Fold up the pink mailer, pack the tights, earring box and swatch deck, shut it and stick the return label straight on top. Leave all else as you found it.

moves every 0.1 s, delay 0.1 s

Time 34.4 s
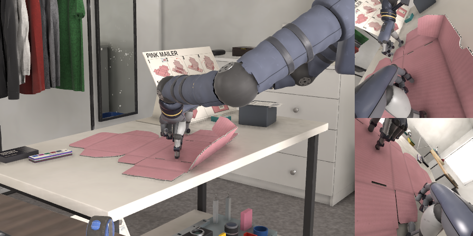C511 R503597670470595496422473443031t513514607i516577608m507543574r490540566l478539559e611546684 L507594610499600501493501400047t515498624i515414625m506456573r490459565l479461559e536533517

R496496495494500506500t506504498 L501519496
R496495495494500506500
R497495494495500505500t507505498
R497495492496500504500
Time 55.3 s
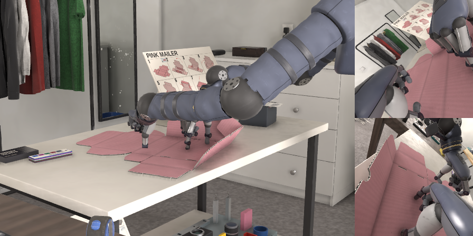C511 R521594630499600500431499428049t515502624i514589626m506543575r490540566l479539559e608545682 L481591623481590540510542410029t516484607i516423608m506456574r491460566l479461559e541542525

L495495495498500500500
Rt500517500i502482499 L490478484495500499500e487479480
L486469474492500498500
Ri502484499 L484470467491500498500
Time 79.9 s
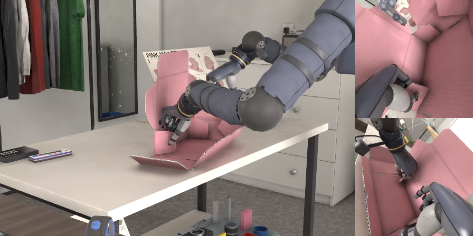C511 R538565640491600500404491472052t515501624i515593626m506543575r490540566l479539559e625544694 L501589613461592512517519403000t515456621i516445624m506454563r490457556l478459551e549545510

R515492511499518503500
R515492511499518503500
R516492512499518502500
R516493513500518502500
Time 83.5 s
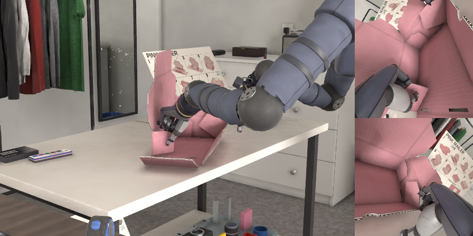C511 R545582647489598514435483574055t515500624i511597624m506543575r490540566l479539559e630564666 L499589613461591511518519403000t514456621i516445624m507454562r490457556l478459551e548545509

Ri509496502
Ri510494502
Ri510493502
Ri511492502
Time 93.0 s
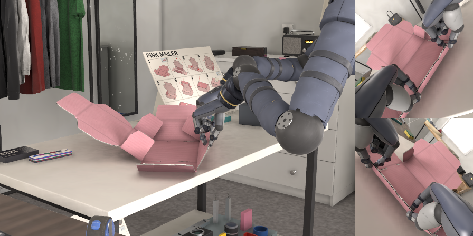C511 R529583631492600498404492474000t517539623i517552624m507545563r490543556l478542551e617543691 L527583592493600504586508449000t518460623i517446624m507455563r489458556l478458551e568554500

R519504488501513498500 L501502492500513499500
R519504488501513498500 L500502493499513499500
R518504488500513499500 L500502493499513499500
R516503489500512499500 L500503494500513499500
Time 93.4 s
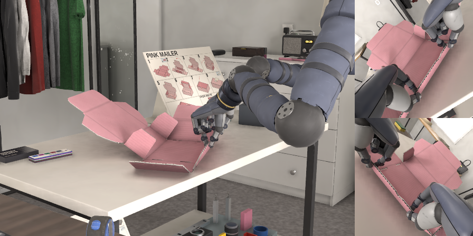C511 R537583626492600500400492494000t517539623i517552624m507545563r490543556l478542551e620549687 L527583589494600505574508433000t518460623i517447624m507455563r489458556l478458551e566548492

R514503490500510499500 L499502496500511499500
R510503493500507498500 L499502497499508499500
R506504496500504498500t500522490i505476488 L500503498499505499500t499478490i504522489
R503504498500502499500t500508497i502491496 Lt499492497i501508497
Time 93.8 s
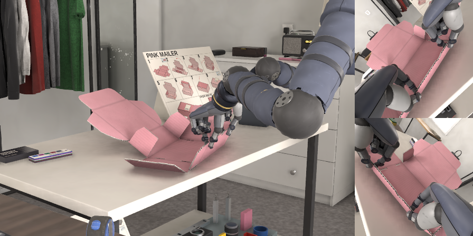C511 R542583623492600501401492508000t517539623i517552624m507545563r490543556l478542551e622553682 L527583587495600506564508423000t518460623i517447624m507455563r489458556l478458551e563543487

Rt500499500i500501500 Lt500501500i500499500
Rt500498500i500502500 Lt500502500i500498500
Rt500497500i499503500 Lt500502500i500497500
R500502499t500497500i499504500 L498501500t499502499i499496500
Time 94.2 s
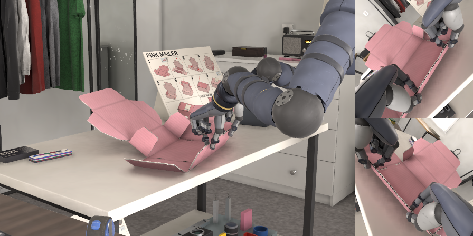C511 R543584622492600501401492509000t517536623i517555625m507545563r490543556l478542551e622554681 L527584587496600505563507423000t519464623i517445624m507455563r489458556l478458551e563542487

Rt499488500i499514500m500498503r500498504l500499504 Lt498513500i499485501m500502503r500500503l501502504
Rt499482501i499524500m500498505r500499504l500499503 Lt497523500i499479501m500501507r500501504l500501503
Ri499518501m500499508r500498507l501498506 Lt497517501i499484501m500501505r500502507l501502506
Rt499491501r500500504l500500503 Lm500500506r500501504
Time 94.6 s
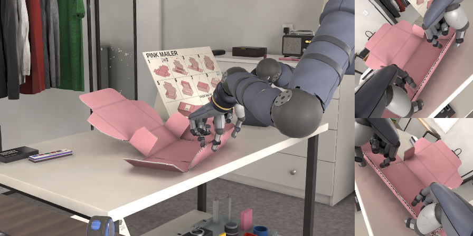C511 R543584622493600501401493509020t516523624i515573625m507543567r490542559l478541554e622554681 L527584587496600505563507423023t516480624i515427625m507457568r490458559l478459554e563542487

Rt499496500m500501505r500500503l500500503 Li500498500m499500505r500500504l500500502
Ri500499500m500500503r500500502l500500502 Lm499500505r500500502l500500502
Rr500500502 Lt500499500r500500502
Lr500500502l501501503
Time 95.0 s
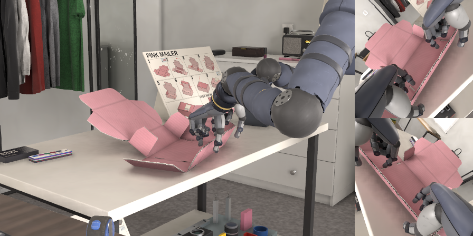C511 R543584622493600501401493509029t515516624i515577625m507543574r490541564l478540558e622554681 L527584587496600505563507423029t515484624i515423625m506457574r490459564l478461558e563542487

Rr500499501l501500501 Ll501500501
Rr500499501 Lr500501501l501500501
hold
Rr500500501l500499501
R500498500 L500498500
R500488500e493495503 L500488500
R500477500 L500477500
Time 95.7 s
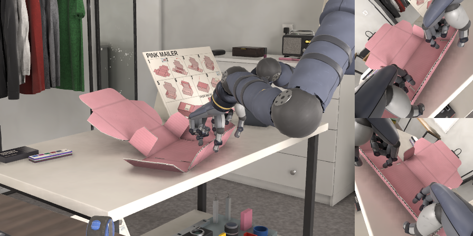C511 R543583622493600501401493509028t515516624i515577625m507543574r490540566l479539560e622554681 L527583587496600505563507423029t515483624i515423625m506457574r490460566l479461559e563542487

R500472501 L500472500
R500473500 L500473500
R500483500 L501483500
hold
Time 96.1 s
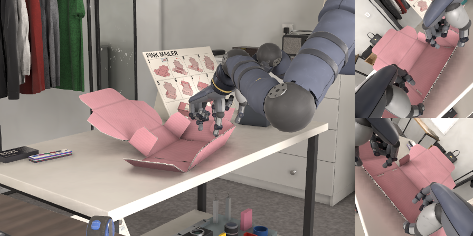C511 R543572622493600500401493509028t515516624i515577625m507543574r490540566l479539560e617551682 L527572587495600505563507423029t515483624i515423625m506457574r490460566l479461559e559539487

L500500500
R500500500
R499500500500499500500t500496500i500504500 L498499501500502500500
R494499503500493499500t500488500i500512500 L491496504500508500500
R488498506501486499500 L482493507499515500500
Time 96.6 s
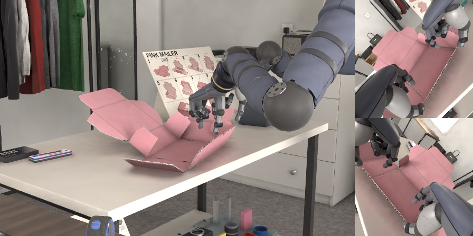C511 R543572622493600501401493508029t515516624i515578625m507543574r490540566l479539560e617551682 L527571587496600505562507422029t515483624i515423625m506457574r490460566l479461559e559539487

R485498507500483499500 L477490508499518499500
R485498507500482499500 L476489508499519499500
R486498507500482499500 L477489508499519500500
R486498507500482499500 L478490508499519500500t500497500i500503500
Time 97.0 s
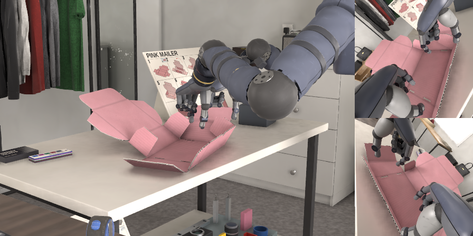C511 R537571625495600500401495485046t515505624i515589625m507543574r490540566l479539560e615546687 L518568590498600504541505409029t515483624i515423625m506457574r490460566l479461559e551533490

R486497507500482499500 L478490508500519500500t500491499i500508499m500500499r500500499l500500499
R485497507500483499500 L477492509500519501500t500498500i500502500m501500500r501500500l500500501
R485499506499483499500e491483509 L475496509500518504500t501490499i501510499m500500499r500500499l500500499
R486502506499482499500 L474499509501517506500t500503501i500498501m500500501r500500501l500500501
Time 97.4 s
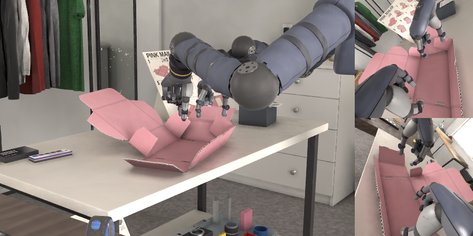C511 R531570627497600500409497459046t515505624i515589625m507543574r490540566l479539560e612539692 L508564594499600504514504401020t515478624i515428625m506457573r490460566l479461559e543530497

R487515507500483499500 L474501509502517508500
R488530506501484499500 L474503509503517509500
R489542504502486498500 L473504509503517509500
R491546503502488498500 L473504508502517509500
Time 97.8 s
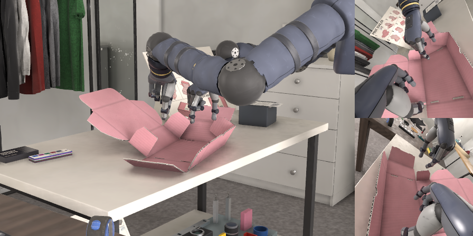C511 R525576630499600499422498437046t515505624i515589625m507543574r490540566l479539560e608535692 L496564598489599508487507401023t515480624i516427626m506457574r490460566l478461560e538530506

R495540502502492499500 L473503508502517509500
R499530501 L476503508502515508500
R500523500500499500500 L486502505502509505500
R501520500 L495500502
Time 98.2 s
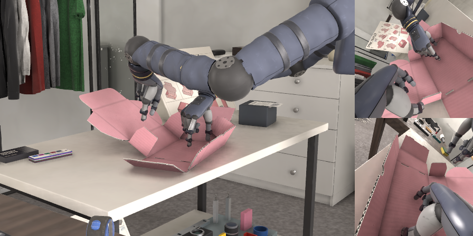C511 R522593631501600502431502428046t515505624i515589625m507543574r490540566l479539560e606539687 L484566602480597515463507408024t515481625i515426626m506457574r490460566l478461560e534529516

R502519502 L499500500500501501500
Ri500504500
hold
Ri501506501
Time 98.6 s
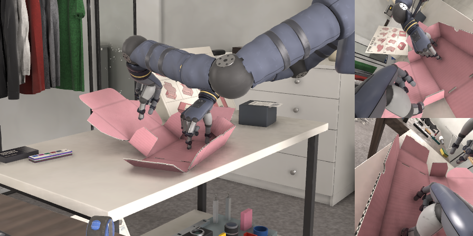C511 R522594630499600500431499428046t515504624i515586625m507543574r490540566l479539560e606540686 L484565602479596517459507409024t515481625i515426626m506457574r490460566l478461560e534529517

Ri500506500
Ri500507500
R503519502t500501501i500508500 L496502500
Ri500508500 L494503500
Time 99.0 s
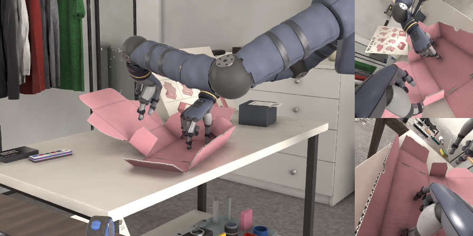C511 R522594631499600500431499428046t515504624i515586626m507543574r490540566l479539560e606540687 L484565602479596517459507409024t515481625i515426626m506457574r490460566l478461560e534529517

Ri500509500 L494503501
hold
Rt500501500i500510499
hold
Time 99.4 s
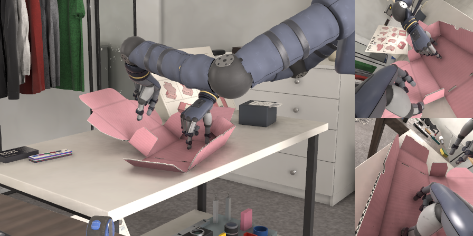C511 R522594631499600500431499428045t515504624i515586626m507543574r490540566l479539560e606540687 L483565602479596517459507409024t515481625i515426626m506457574r490460566l478461560e534529518

Ri500511498 L497503501t500498500i500502500
Ri500511499 L497515500
Ri500512499 L497529500
L497537500
Ri500512499 L497535501
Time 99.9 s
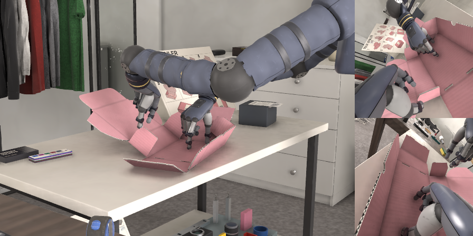C511 R522594631499600500431499428045t515505624i515587625m507543574r490540566l479539560e606540687 L483573602479596516459507409022t515479625i516428626m506457574r490460566l478461560e535531518

L497524501
Ri500513498
hold
Rt501500500 L498502500t500496500i500504500
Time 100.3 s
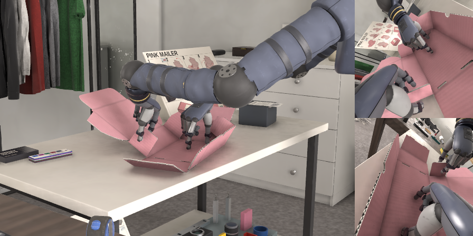C511 R522594630500600500431500428050t514504624i515595625m507543574r490540566l479539560e606540687 L483580602479596517459507409021t515479625i516428626m506457574r490460566l478461560e536534520

Rt501503501i500497501 Lt500488500i500512500
Rt501511501i500486503m500500499r500500499l500501499 Lt500492498i500508498m500500499r500500499l500500499
Rt501518500i501478502m500500497r500500497l501500497 Lt501479494i502520493m500500497r500500497l501500497
Rt502527498i502469500 Lt503469487i505530486
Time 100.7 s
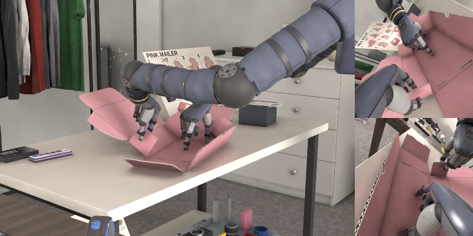C511 R521594630500600501431501428053t514503624i515598624m507543574r490540566l479539559e605539686 L483581602479596517459507409008t515470624i516437625m506457574r490460566l478461560e537534520

Rt503539495i503458497m500500497r500500497l501500497 Lt499505502i499496502m500500501r500500501l500500501
Rm500500497r500500497l501500497 Lt500506502i499493503r500500502l500500502
Rt501518498i502475497m500500497r500500497 Lt501492497i501506497m500499499r500499499l500500499
Rt498481503i500499500m499500505r500500502l500500504 Lt503472488i505526488m500500497r500500497
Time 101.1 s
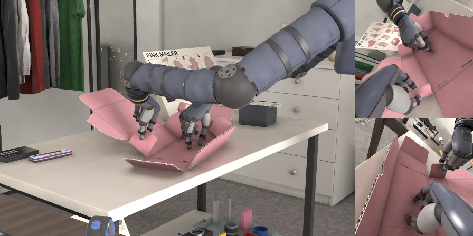C511 R520594629498600499431498428008t517537620i515578625m507543569r490540562l479539555e606540686 L483581602479596517459507409001t515465623i516441624m506457574r490460566l479461559e537534520

Rt498469504i500510500r500499503l499501504 Lt503471486i505527486m500500497r500500497l501500497
Rt499470502i501514500 Lt503476488i505523488m500500497r500500497l501499497
Rt499468502i501514500m500501501r500500502l500500502 Lt503478490i504521490m500500497r500500497
Rt499466501i501514500 Lm500500497l500500498
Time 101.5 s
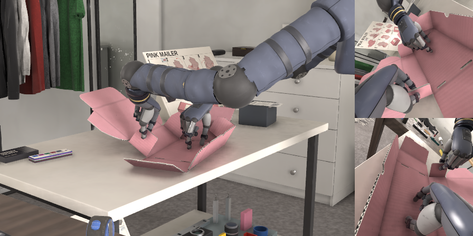C511 R521594630498600499431498428020t516527622i515582625m506543574r490539564l478540559e606540686 L483581602479596517459507409000t516459621i517447622m506457570r490460562l479461556e537534520

Rt499465499i501513499 Li504520490m500500497r500500497l500500498
Rt499463498i500499500r500501501 Lt503477489i505522488m500500497l500500498
Rt499462496i499495500 L499501503t503475487i505524486m500500497r500499497l500499498
Rt499466495i499494501 Lt504472486i506527485m500500497l500499498
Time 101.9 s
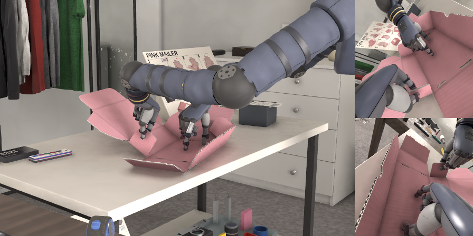C511 R520594629500600501431501428044t516510625i516594625m506544574r490540566l479539560e605540686 L483581601479596517459507409000t516459622i517447623m506456566r490460558l479460553e537534520

Rt500483496i500494501 Lm500499498
Rt500512502i500489502 L499502501m500499498r500499499l500499499
Rt500521504i500485502 L505503496502499502500
R502515503t500523503i500483502 L513504491505499504500i506527484r499498499
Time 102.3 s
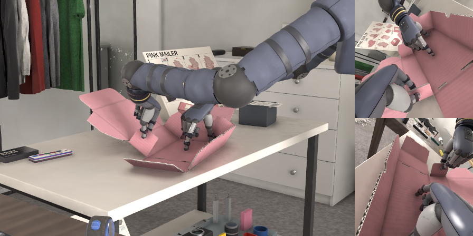C511 R522595630498600498431497427071t515485621i515600624m506544574r490540566l479539560e607541687 L483580602478596517459507409000t516459622i517448623m506455563r490459557l478459551e536534520

Rt500523503i500480502 L518507489507499505500e517509468
Rt501527502i501477502 L518510490508499505500
Rt501528502i501474502 L517514491507499505500
Rt501529502i501472502 L516515492506500505500
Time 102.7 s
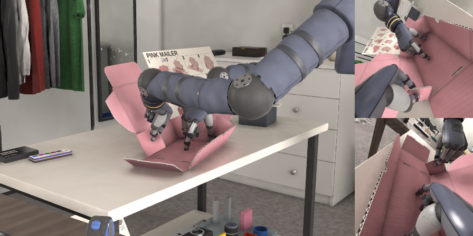C511 R522595631499600499431498427070t514487622i515602623m506544574r490540566l479539560e607540687 L490582599471592525460512409000t515459622i517447623m506455563r490457556l478458551e543538508

Rt500529502i501469502 L514515497505504502500
Rt500529502i501467501 L511512503503506499500
Rt500530502i502465501 L506508508501499498500
Ri502463500 L503506510499489497500
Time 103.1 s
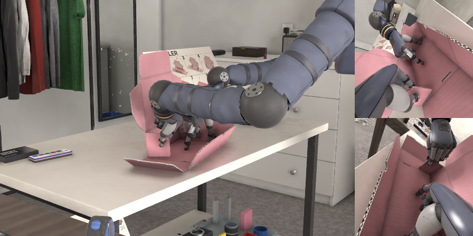C511 R522595631498600499431498427069t515488622i515601623m506544574r490540566l479539560e607540687 L496586598467588533456517412000t514459622i517447624m506455563r490457556l478458551e549541503

R500515501t499531503i502462500 L502505510498484496500
Ri503462499 L501504510499482496500
Rt499532502i504462498 L500504510500482496500
L500504510500482496500
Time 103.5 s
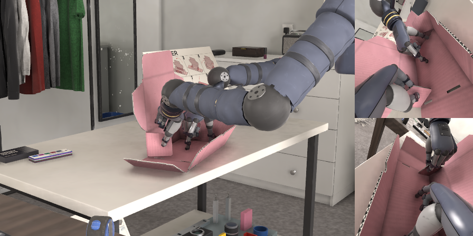C511 R522595630497600498431497427067t514487622i514595625m506544574r490540566l479539560e607540687 L497586602463590524480517404000t515458622i517447624m506455563r490457556l478458551e550543503

R501516502t499534502 L499504511499482496500
Rt498534502 L498503511500482496500
Rt498534502 L497503510500482496500
L497504510500483496500
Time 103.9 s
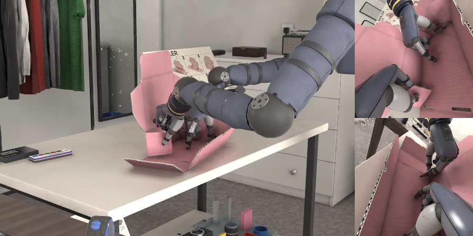C511 R522595631497600498431497428064t515489622i514591625m506544574r490540566l479539560e608540687 L497586605462591515504517402000t515458622i517447624m506455563r490457556l478458551e553547506

Rt497536501i503467497 L497508507500489497500
L498513504
Rt498537500 L499516501500499499500
Rt498538500 L498519500t506474487i507529483
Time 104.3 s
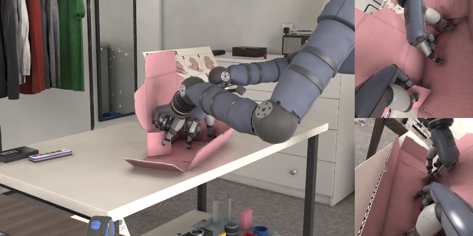C511 R522595631497600498431497428060t514491623i514589625m506544574r490540566l479539560e608540687 L497587607462592509520518404000t515458622i517447624m506455563r490457556l478458551e556552511

Rt499538499 L497522500
Rt499539498 L497525499t504473486i506528484
Rt499541498 L497525498
Ri505470498
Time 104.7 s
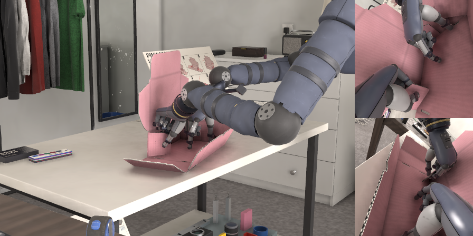C511 R523594631497600499431497428059t514492623i514589625m506544574r490540566l479539560e608540687 L497589608461591510520520404000t515457621i516446624m506455563r490457556l478458551e557553511

Rt500542497i505471498
Rt500543496 L497522498
R497515498
R497498497t500544496
R496477496
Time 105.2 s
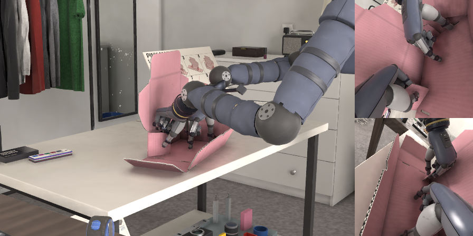C511 R523594632498600499430498428048t513501624i516583626m506544574r490540566l479539560e608540688 L497589608461591511520520404000t515456621i516445624m506455563r490457556l478458551e557553511

R495458499t501503500i499506501
R499449505501499499500t501492503i497508502
R505456517497497502500t501482503i497515501
R508464530493495505500t501488501i498508500
